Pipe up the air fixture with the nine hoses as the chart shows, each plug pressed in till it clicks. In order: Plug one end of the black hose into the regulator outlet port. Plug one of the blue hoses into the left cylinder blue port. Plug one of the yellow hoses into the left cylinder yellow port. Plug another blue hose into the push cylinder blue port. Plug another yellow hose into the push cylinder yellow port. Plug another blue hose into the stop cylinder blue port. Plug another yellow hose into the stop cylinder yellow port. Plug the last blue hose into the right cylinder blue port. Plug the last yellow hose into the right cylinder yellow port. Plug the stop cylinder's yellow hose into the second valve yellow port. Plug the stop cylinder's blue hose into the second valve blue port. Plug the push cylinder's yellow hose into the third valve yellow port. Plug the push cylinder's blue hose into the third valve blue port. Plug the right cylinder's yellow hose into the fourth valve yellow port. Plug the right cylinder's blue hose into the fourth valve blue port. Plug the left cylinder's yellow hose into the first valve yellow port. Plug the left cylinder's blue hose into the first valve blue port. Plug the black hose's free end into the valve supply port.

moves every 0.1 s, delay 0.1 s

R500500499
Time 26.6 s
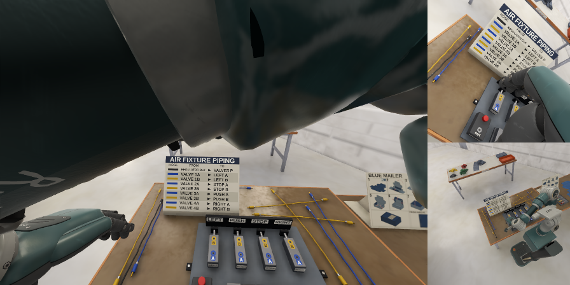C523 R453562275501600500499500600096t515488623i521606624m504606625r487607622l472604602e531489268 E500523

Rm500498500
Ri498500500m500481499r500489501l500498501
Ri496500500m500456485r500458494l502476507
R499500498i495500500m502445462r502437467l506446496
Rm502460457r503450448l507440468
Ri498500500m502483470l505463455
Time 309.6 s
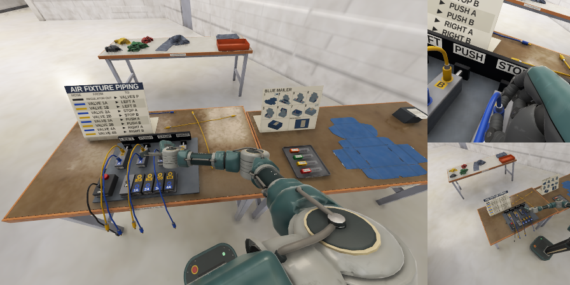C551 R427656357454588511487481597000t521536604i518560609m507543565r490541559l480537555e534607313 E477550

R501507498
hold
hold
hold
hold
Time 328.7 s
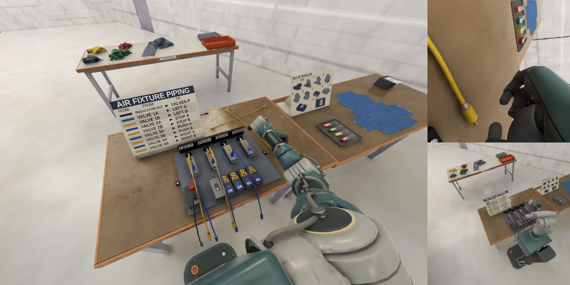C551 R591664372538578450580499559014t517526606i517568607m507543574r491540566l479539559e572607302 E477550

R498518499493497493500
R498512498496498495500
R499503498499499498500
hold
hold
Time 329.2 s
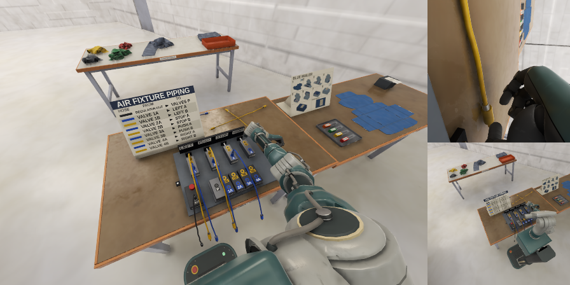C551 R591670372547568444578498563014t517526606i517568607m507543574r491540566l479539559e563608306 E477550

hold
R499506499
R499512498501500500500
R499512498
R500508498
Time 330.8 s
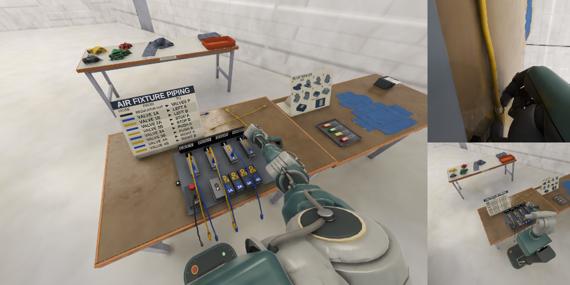C551 R591674374548568445578497563008t516530606i518564608m507543574r491540566l479539559e559608308 E477550

Rt501503500
R498503496i500495500
Rt501503500i501495500
R498502496
Rt501499500i500499500
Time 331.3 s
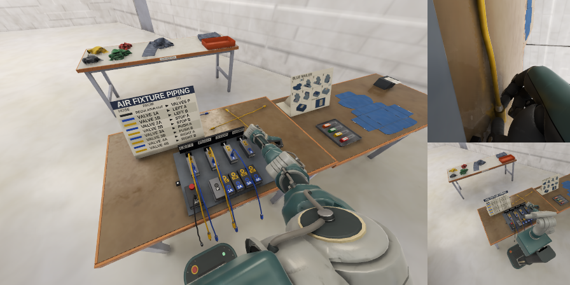C551 R591674374548568445578497563003t517533606i518561608m507543574r491540566l479539559e559608308 E477550

R498502496t502507496i502492495m500500499r499500499l500501499
Rt503516491i504483490m500500497r499500497l501501498
Rt504523486i505478485l501501497
Rm500500497r500500497
Rt504523485i505477485m500500497r500500497l501500498
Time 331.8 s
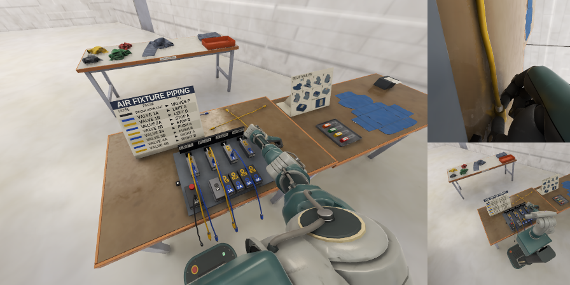C551 R591674373548568444578497563002t517534605i518560607m507543571r490540563l479540557e560608308 E477550

Rm500500497l500500498
Rm500500497r500500497l502498500
Rl502497502
Rl502497502
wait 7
R499492495499500502500
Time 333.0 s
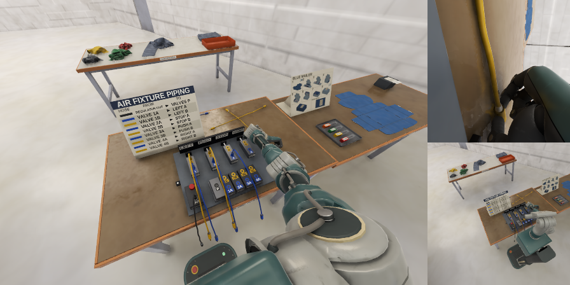C551 R591674373548568445578497563002t517535606i518560608m507543567r490540559l480536557e560608308 E477550

R500481494500500502500
R501468495505500500500e529497489
R498462496509499497500
R497461499511497494500
R496465501513497492500
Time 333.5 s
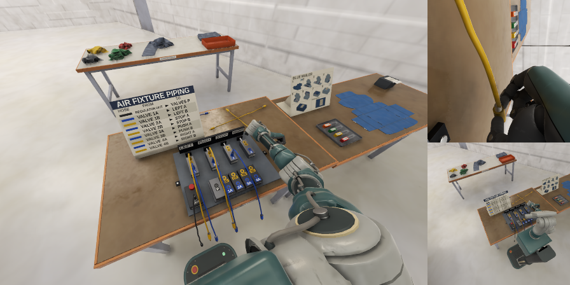C551 R591663372548572450577493563002t517535606i519560608m507543567r490540559l480536557e571607302 E477550

R496468503514497491500
R496469503515497490500
R496470503515498490500
R497471503514498490500
R498471504514498490500
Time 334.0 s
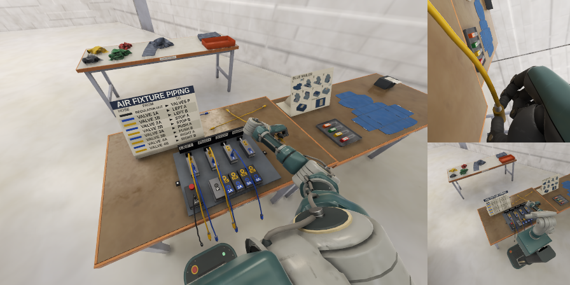C551 R589646374562573472570464562002t517535606i519560608m507543567r490540559l480536557e579606298 E477550

R498472506515498490500
R500473508515498490500
R502474509515499490500
R502475510515500490500
R502476511515500490500e497494508
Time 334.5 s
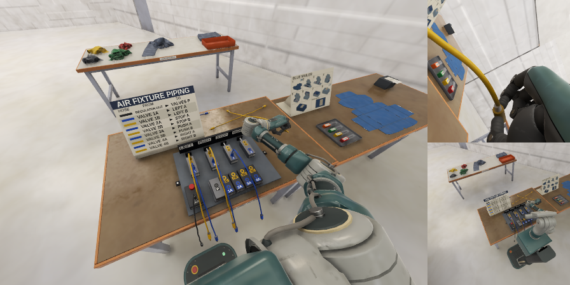C551 R590631380575566494559437550002t517535607i519560608m507543567r490540559l480536557e581603298 E477550

R503476512515500490500
R504475511515500490500
R503476511515499490500
R502476511515499490500
R502475511515500490500
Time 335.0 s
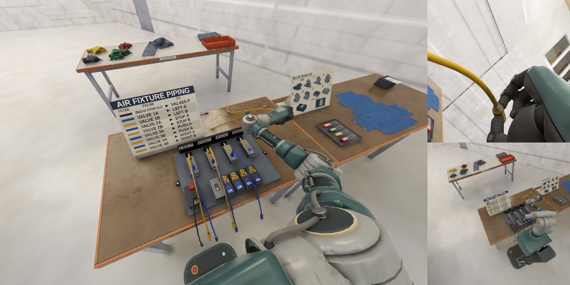C551 R592618387586550511545416529001t517535607i519560608m507543567r490540559l480536557e579601302 E477550

R501474511515499490500
R497468511515497492500
R491462511515494495500
R484457508512491499500
R479456506510489501500e508487504
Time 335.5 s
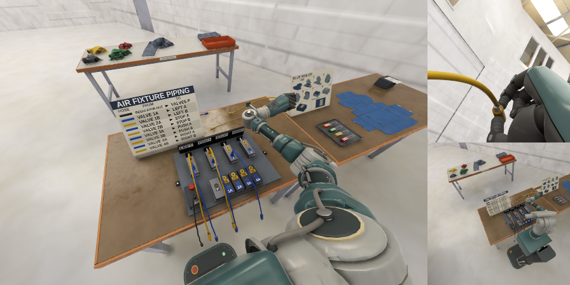C551 R591601395591532526532405505002t517535607i519559608m507543567r490540559l480536557e577598306 E477550

R476455505509487503500
R474456505508487504500
R472458503507487504500
R470460501507487503500
R465467494506486503500
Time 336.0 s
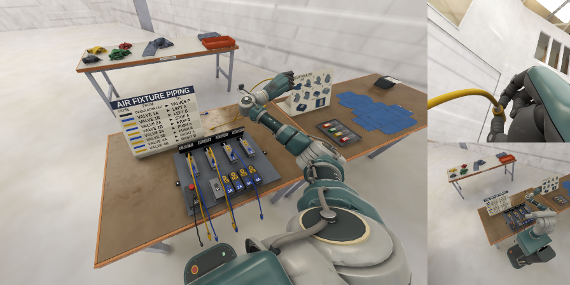C551 R578578399580531551537407498002t517535607i519559608m507543567r490540559l480536557e580592308 E477550

R459475488504485503500e503496500
R456485482502485503500e502499499
R455492479501486502500e499503499
R454496478500487502500e495507499
R454495478500487502500
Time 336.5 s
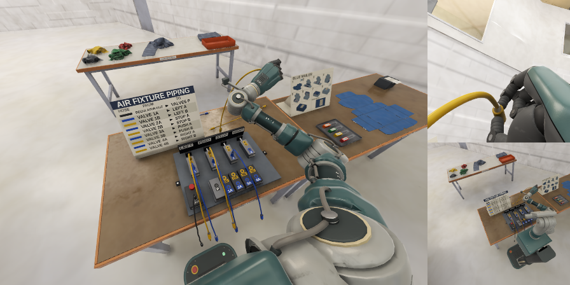C551 R556566394562531572542409503002t517535607i519559608m507543567r490540559l480536557e580592308 E477550

R454495478500487502500e487516498
R455496478500486502500e484518498
R455496478500486502500e485513501
R455495478500487502500e485509503
R455495478500487502500e483508504
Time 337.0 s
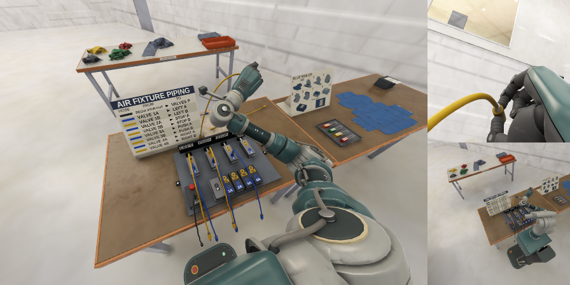C551 R531564383541534585543411514002t517535607i519559608m507543567r490540559l480536557e573599308 E477550

R454496478500487502500e482507504
R455496478500487502500e480507504
R455495478500486502500e479507504
R455495478500486502500e478507504
R455495478500487502500e476506504
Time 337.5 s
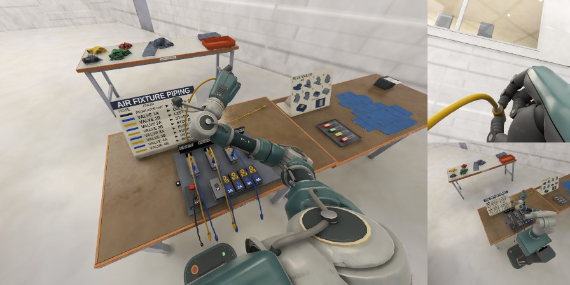C551 R506562371518535592542413525002t517535607i519559608m507543567r490540559l480536557e562603311 E477550

R455496478500487502500e475506503
R455496478500486502500e475506503
R455495478500486502500e474505503
R455495478500487503500e473503502
R455496478500487503500e473502501
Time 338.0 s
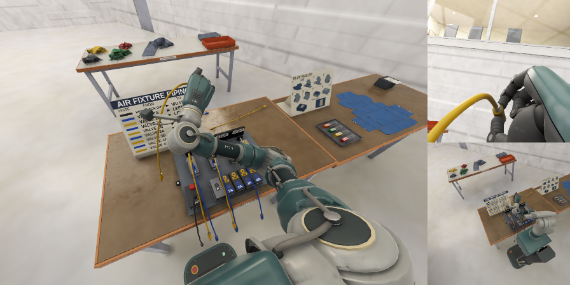C551 R481560360494535593537414535002t517535607i519559608m507543567r490540559l480536557e547606313 E477550

R456496479500487502500e474502500
R459496480500487502500e476502500
R463496482500488502500e479501499
R469497485500491501500e482500499
R474498487500492501500e485500499
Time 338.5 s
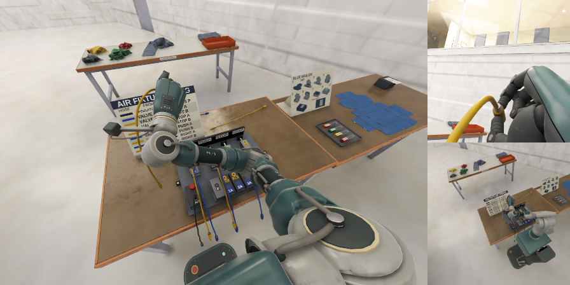C551 R458558350471535589532416543001t517535607i519559608m507543567r490540559l480536557e533607313 E477550

R480498489500494501500e489500499
R485498491500495501500
R490498494
R494500496500498500500
hold
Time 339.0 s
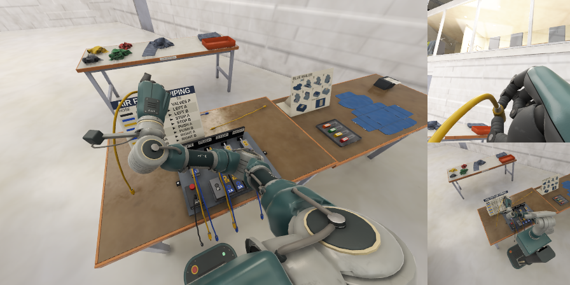C551 R448557345462534586528416546001t517535606i519559608m507543567r490540559l480536557e527607312 E477550

hold
R499499498
hold
hold
hold
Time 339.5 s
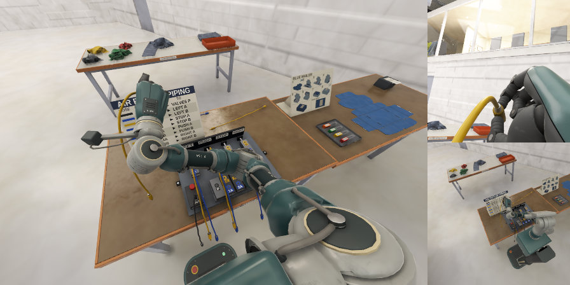C551 R448557345461534585528416546001t517535606i519559608m507543567r490540559l480536557e527607312 E477550

hold
hold
R500500497
hold
hold
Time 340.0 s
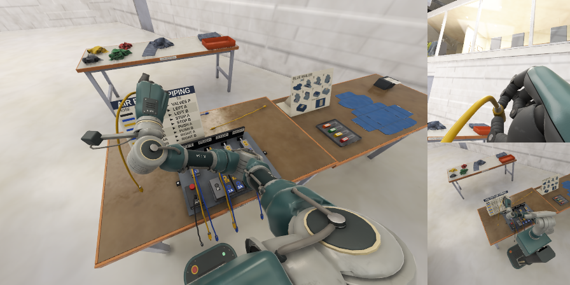C551 R448557344461534585528416546001t517535606i519559608m507543567r490540559l480536557e527607312 E477550

R499499499
hold
hold
hold
hold
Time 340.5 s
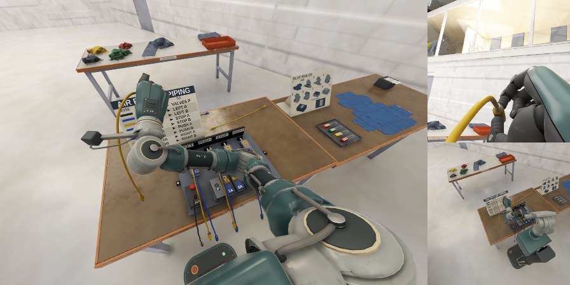C551 R448557344461534585528416546002t517535607i519559608m507543567r490540559l480536557e527607312 E477550

B499498501
B497493503
B495487506
B493482509
B491476511
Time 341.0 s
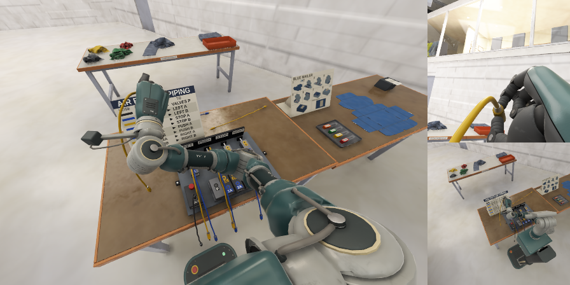C551 R448557344461534585528416546002t517535607i519559608m507543567r490540559l480536557e528607312 E477550

B489471514
B487466516
B485462518
B484458520
B483454522
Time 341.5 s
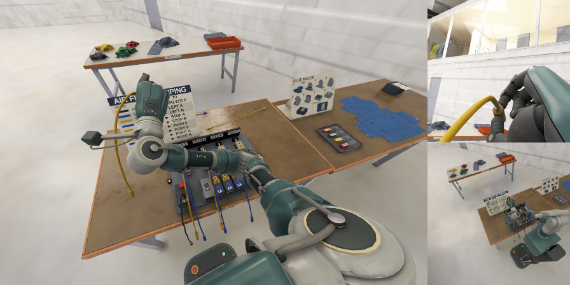C551 R448557344461534585528416546002t517535607i519559608m507543567r490540559l480536557e528607312 E477550

B482451524
B481448525
B480446526
B479444527
B479442528
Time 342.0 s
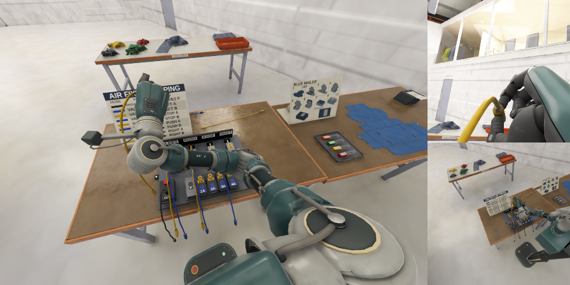C551 R448557345461534585528416546002t517535607i519559608m507543567r490540559l480536557e527607312 E477550

B478441528
B478442528
B479442528
B479443528
B480444527
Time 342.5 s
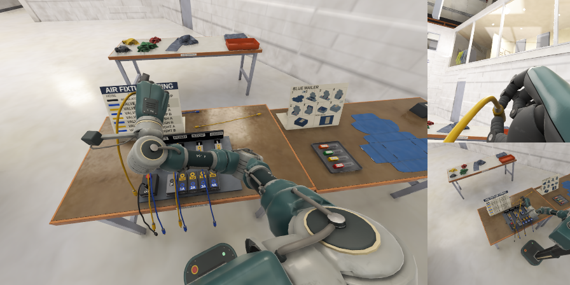C551 R448557345461534585528416546002t517535607i519559608m507543567r490540559l480536557e527607313 E477550

B480447525
B481449524
B482452523
B483456522
B485460519
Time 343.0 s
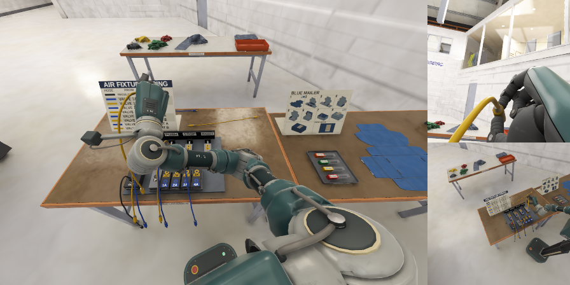C551 R447557345461534585528416546002t517535607i519559608m507543567r490540559l480536557e526607312 E477550

B486464517
B488469515
B490474513
B492479510
B494484508
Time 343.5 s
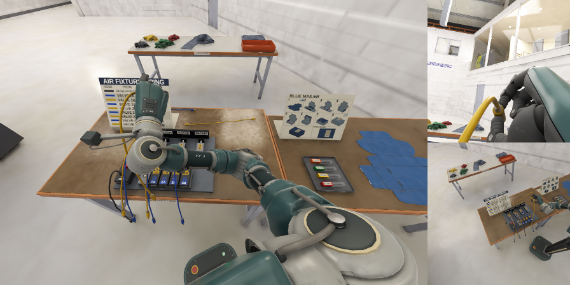C551 R447557344461534585528416546002t517535607i519559608m507543567r490540559l480536557e526607312 E477550

B496490505
B498495502
hold
hold
hold
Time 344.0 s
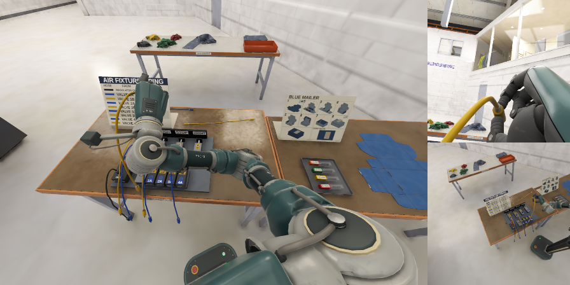C551 R447557344461534585528416546002t517535607i519559608m507543567r490540559l480536557e526607312 E477550

hold
hold
hold
hold
hold
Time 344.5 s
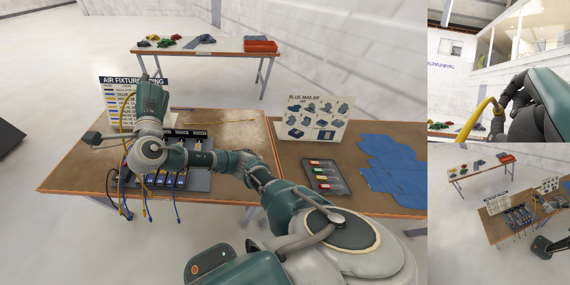C551 R448557344461534585528416546002t517535607i519559608m507543567r490540559l480536557e527607312 E477550

hold
hold
hold
hold
hold
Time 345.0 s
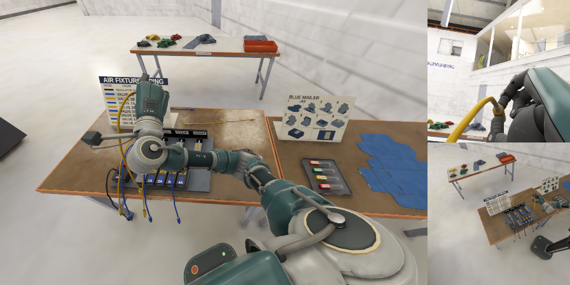C551 R448557344461534585528416546002t517535607i519559608m507543567r490540559l480536557e527607312 E477550

hold
hold
hold
hold
hold
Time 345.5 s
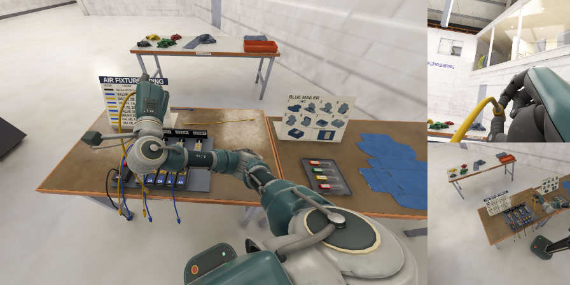C551 R448557344461534585528416546002t517535607i519559608m507543567r490540559l480536557e527607312 E477550

hold
hold
hold
hold
hold
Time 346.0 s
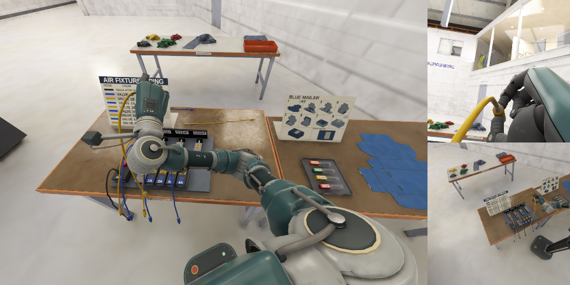C551 R448557344461534585528416546002t517535607i519559608m507543567r490540559l480536557e527607312 E477550

hold
hold
hold
hold
hold
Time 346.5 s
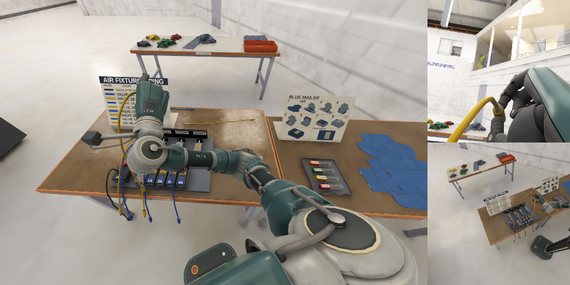C551 R448557344461534585528416546002t517535607i519559608m507543567r490540559l480536557e527607312 E477550

hold
hold
hold
hold
hold
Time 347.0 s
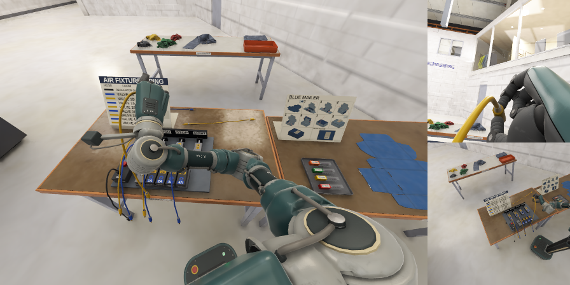C551 R448557344461534585528416546002t517535607i519559608m507543567r490540559l480536557e527607312 E477550

hold
hold
hold
hold
hold
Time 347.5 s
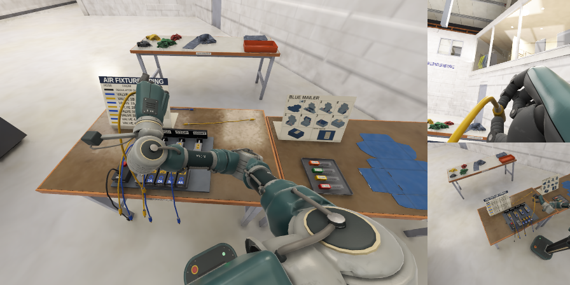C551 R448557344461534585528416546002t517535607i519559608m507543567r490540559l480536557e527607312 E477550

hold
R498506495499497500500
R497513492499493500500
R497519489499490501500
R496524487498488501500
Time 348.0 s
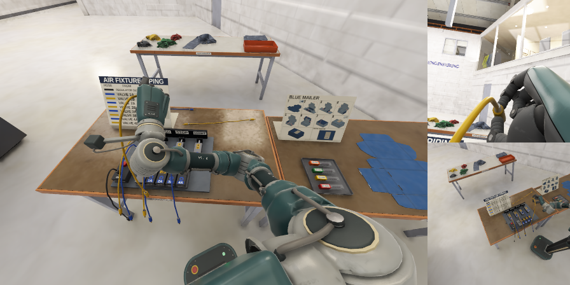C551 R447560343457535583526416548002t517535607i519559608m507543567r490540559l480536557e530609311 E477550

R495531485497486501500e530510491
R494537484496485501500e534508490
R496541486494487501500e531509487
R497544488493491501500e525511485
R497546491492495501500e518512484
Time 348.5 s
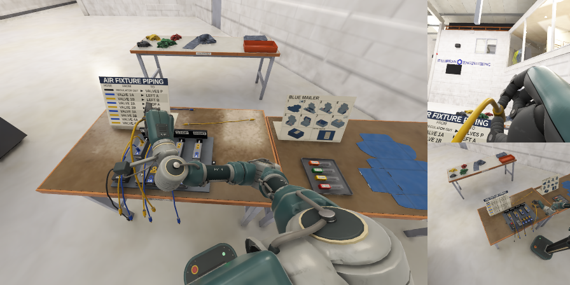C551 R444577336438539568514420558002t517535607i519559608m507543567r490540559l480536557e544614306 E477550

R498547494492498501500e514511484
R499547496491499501500e512510484
R500546497491500500500e511509485
R502545502489500500500e511506489
R504543510487499500500e512502493
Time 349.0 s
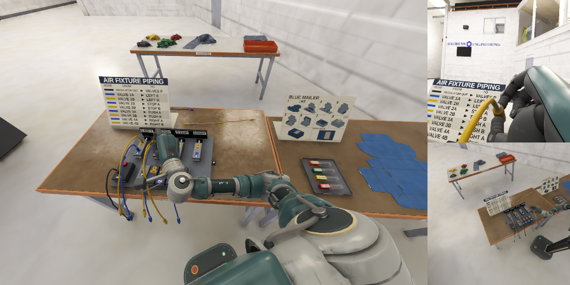C551 R443603333434547558513431571001t517535607i519559608m507543567r490540559l480536557e552620297 E477550

R507536520485499501500e514496500
R509530527484499501500e514491507
R510523533483499500500
R511521535483499500500
R511519535483498500500
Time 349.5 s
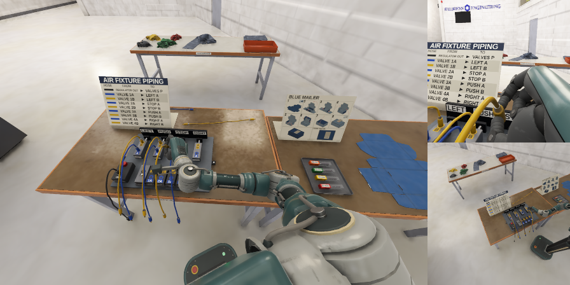C551 R447622344432561542512453587002t517535607i519559608m507543567r490540559l480536557e559618298 E477550

R512520534483498500500
R513523534484499500500e510482515
R514527532485499501500e509482513
R514528528487498501500
R513526523489498500500
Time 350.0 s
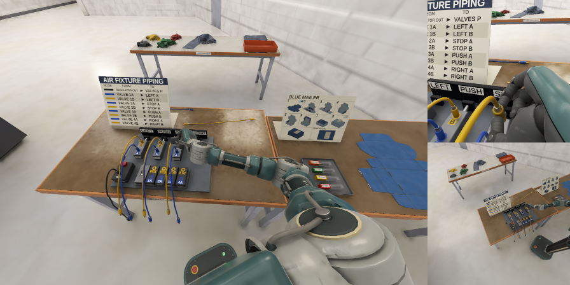C551 R453636363431570520509481598001t517535606i519560608m507543567r490540559l480536557e564609304 E477550

R511523518491499500500
R509520514493499500500
R507516510495499500500
R506511508496500500500
R504507505
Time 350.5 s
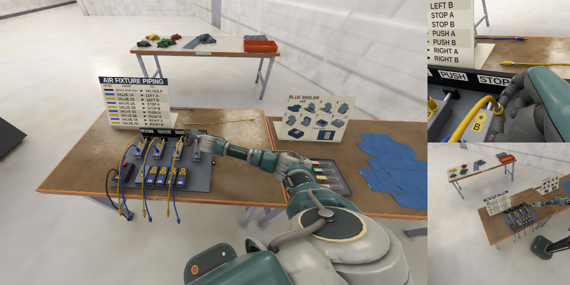C551 R458648372430571506506497600001t517535606i519560608m507543567r490540559l480536557e565606307 E477550

R502504502499500500500
hold
hold
hold
hold
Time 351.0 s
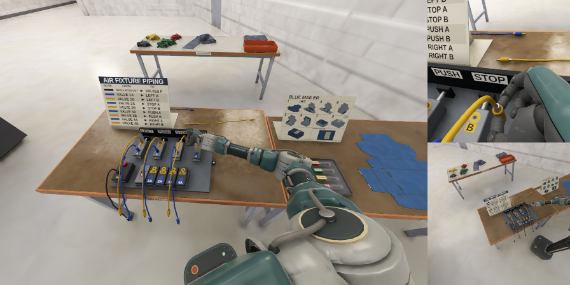C551 R459651374430572505506500600001t517535606i519560608m507543567r490540559l480536557e565605308 E477550

hold
hold
R483503503499500501500
R468507507498500503500
R465510507e467505508
